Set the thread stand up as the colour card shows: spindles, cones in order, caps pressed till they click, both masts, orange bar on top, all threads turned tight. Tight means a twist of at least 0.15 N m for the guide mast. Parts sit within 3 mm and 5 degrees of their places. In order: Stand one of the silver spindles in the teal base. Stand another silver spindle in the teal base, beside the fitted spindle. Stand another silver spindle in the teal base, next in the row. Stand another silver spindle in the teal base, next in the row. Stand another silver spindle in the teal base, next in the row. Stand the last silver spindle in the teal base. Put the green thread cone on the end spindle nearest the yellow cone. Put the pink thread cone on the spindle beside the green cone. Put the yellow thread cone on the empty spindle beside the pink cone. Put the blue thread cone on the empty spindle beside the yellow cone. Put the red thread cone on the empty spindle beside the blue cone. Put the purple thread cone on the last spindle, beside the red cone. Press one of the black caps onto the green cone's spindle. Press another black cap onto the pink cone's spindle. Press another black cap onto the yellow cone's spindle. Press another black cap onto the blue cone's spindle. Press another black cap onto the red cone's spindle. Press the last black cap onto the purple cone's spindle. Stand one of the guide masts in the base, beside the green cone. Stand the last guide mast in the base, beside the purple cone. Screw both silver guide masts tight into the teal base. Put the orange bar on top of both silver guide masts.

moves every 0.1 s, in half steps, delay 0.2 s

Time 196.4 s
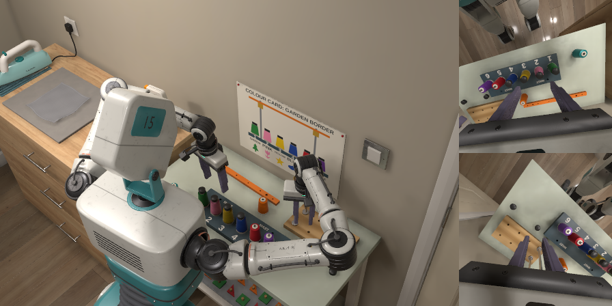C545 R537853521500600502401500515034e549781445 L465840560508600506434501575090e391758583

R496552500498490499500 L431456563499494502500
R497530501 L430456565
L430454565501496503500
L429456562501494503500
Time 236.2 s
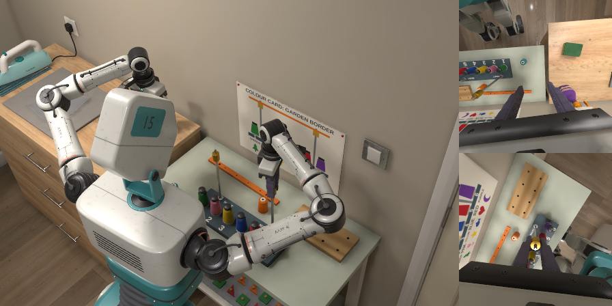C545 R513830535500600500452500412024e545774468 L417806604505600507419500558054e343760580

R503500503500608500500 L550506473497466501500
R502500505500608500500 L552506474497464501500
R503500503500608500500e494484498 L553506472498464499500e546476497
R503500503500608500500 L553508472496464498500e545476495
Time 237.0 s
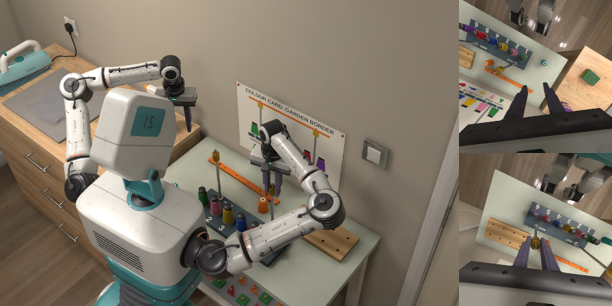C545 R513830535500600500415500553024e543768466 L440809591500600505400500507042e365750581

R503500503500608500500 L553506472496464498500
R503500503500608500500e493482497 L553506472498464499500
R503500503500608500500 L553506472498466499500e550486484
R503500503500608500500 L553508472496466498500e548488483
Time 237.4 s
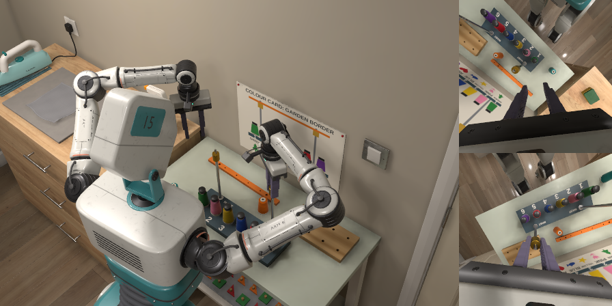C545 R513830535500600500481500598024e542765466 L452810585499600503402500480042e376748579

R503500503500608500500 L550510473496466498500
R503500503500602500500 L547514476499468497500
R503500503500564500500 L535518482499476497500
L522522489498486499500
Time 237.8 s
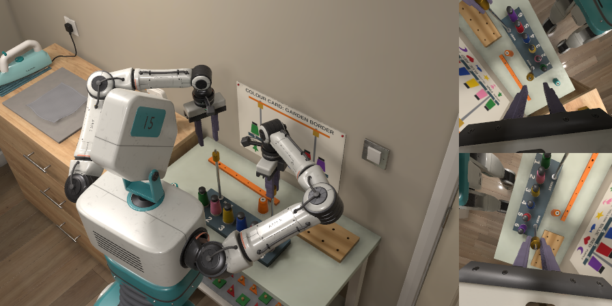C545 R513830535500600500558500582024e541761465 L463812578499600501411499455042e387746575

R503500503500504500500 L510514497
hold
hold
L500502500
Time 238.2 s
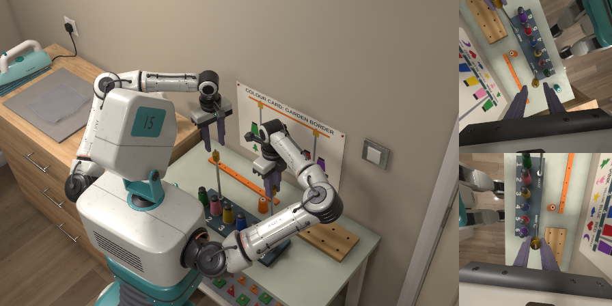C545 R513830535500600500572500570024e540760465 L467815576499600500415500447042e392746575

hold
hold
hold
R500500500
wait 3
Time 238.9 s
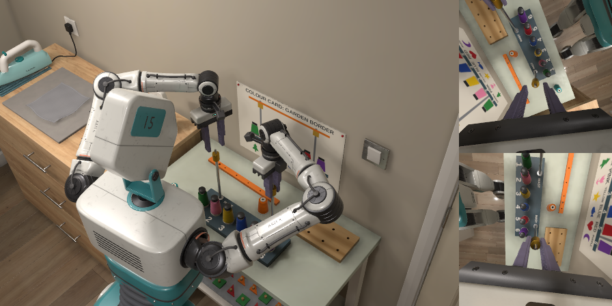C545 R513830535500600500572500570024e540760465 L467815576500600500415500447042e392746575

hold
hold
hold
hold
R500500500500500500510
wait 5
R500500500500490500500 L500502500
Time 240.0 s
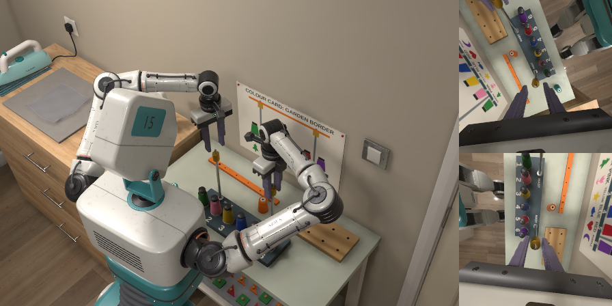C545 R513830535500600500572500570034e540760465 L467815576500600500415500447042e392746575

R502500501500452500500 L500516500
R503500503500414500500 L500532500
R501500503500398500500e506514502 L500550500
R500502500500394500500 L500558500
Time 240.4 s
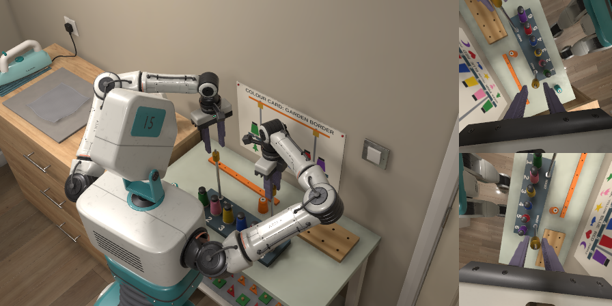C545 R513830535500600500552500585034e541761465 L467818576500600500415500447042e392747575

R500500500500394500500 L498548499
R500500500500394500500e506514502 L500532500501490498492
R500500500500394500500 L500516500501456498500
R500500500500394500500 L500504500500422500500e504480484
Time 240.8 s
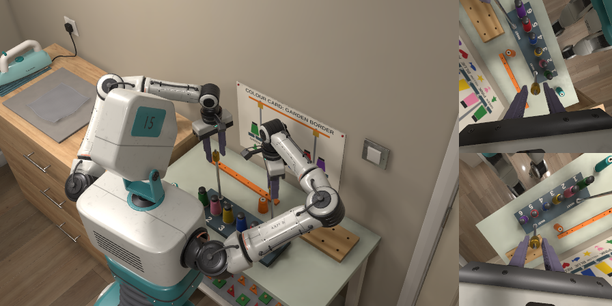C545 R514830536500600500474500597034e542765466 L467829576500600500416500446042e393751578

R500500500500394500500 L501500498500410500500
R500500500500394500500e504510502 L503498499500416500500
R500500500500394500500 L500500500500450500500
R500500500500394500500 L500500500500484500500
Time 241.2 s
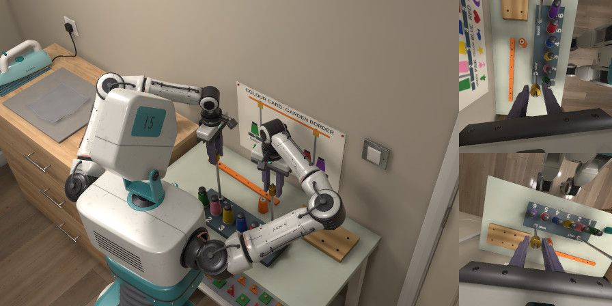C545 R514830535500600500412500548034e543769467 L467830576500600500458500409034e393748575

R500502500500394500500e503512503
R500500500500394500500
R500500500500394500500
R500500500500396500500e501508503
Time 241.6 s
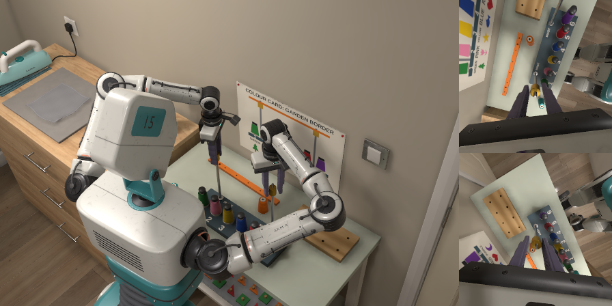C545 R514830535499600500405499469034e544771467 L467830576500600500472500404034e394746574

R500500500501396498500
R500500500501394498500
R500500500500394500500
R500500500499394502500e501508503
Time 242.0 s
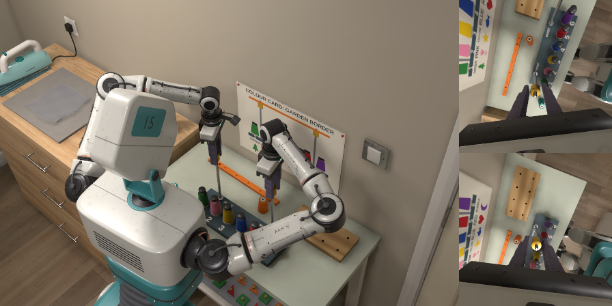C545 R514830535500600500457500410034e545774468 L467830576500600500472500404034e394746574

R500500500500394500500
R500500500500394500500
R500500500500394500500
R500500500500394500500e501506503
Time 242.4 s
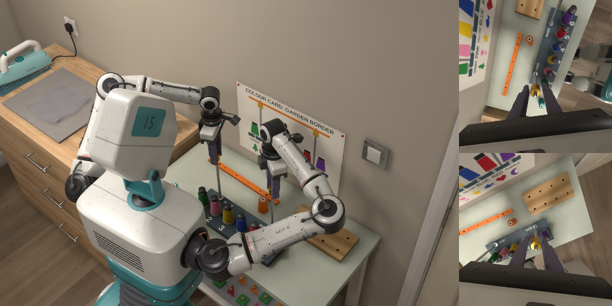C545 R513830535500600500536500407034e545776469 L467830576500600500471500404034e394746574

R500500500500394500500
R500500500500394500500
R500502500500394500500e502510501
R500500500500406500500
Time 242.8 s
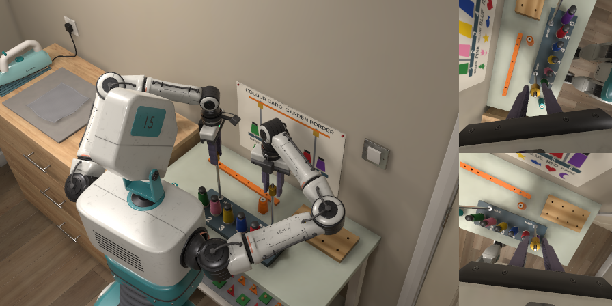C545 R514830535500600499592500462034e545779470 L467830576500600500471500404034e394746574

R500500500500444500500
R500500500
hold
R500500500500500500466 L500500500500500500466
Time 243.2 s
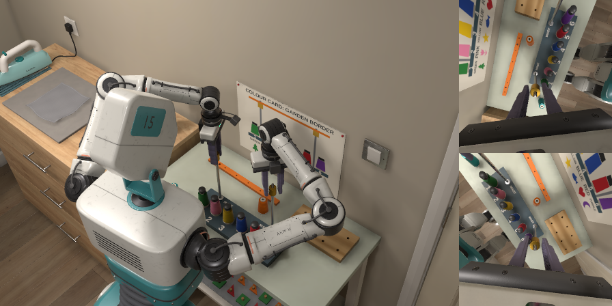C545 R514830535501600500599500516034e546781470 L467830576500600500471500404034e394746574

hold
hold
hold
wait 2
R502500501500512500500 L500500500500510500500
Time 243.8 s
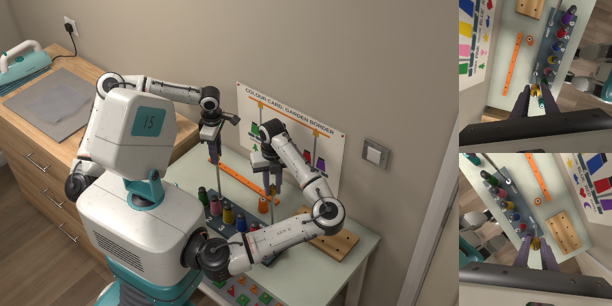C545 R513830535500600500599500517024e545781470 L467830576500600500471500404024e394746574

R502500501500552500500 L500500500500550500500e497510507
R502500501500590500500e500490496 L500500500500590500500
R502500501500604500500 L500500500500604500500
R502500501500606500500e498484495 L500500500500606500500
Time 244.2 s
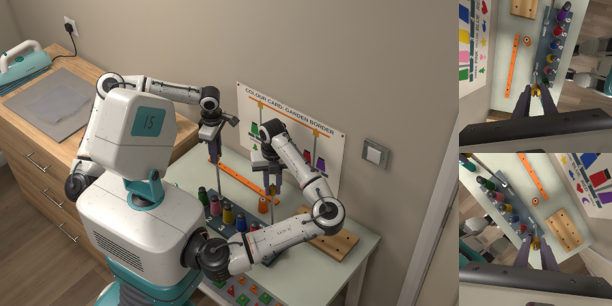C545 R513830535500600499600500499024e545780470 L467830576500600500456500410024e394747575

R500500500500608500500 L500500500500608500500e496524516
R500500500500608500500 L500500500500608500500
R499500502500606500500 L500500500500606500500
R499500502500606500500 L500500500500606500500e499520513
